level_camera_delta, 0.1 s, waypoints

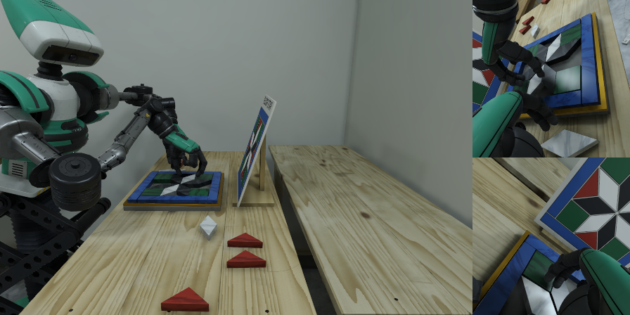R -150 304 906, 0 100 1, 100 0 -1, 44, tips 15 17 124, 24 77 125, 7 76 125, -10 40 65, -22 40 58. L -227 311 1032, 0 100 1, -49 -1 87, 43, tips 15 -18 124, 24 -76 125, 6 -76 126, -10 -40 66, -22 -39 60. Base. Camera 1155, 0 27 96, 100 0 0

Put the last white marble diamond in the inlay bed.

R510475466500500500503t500498500i500502500m500502500r500500500l500500500 L500500499500501500499t500500500r500500500l500500500 B500499500
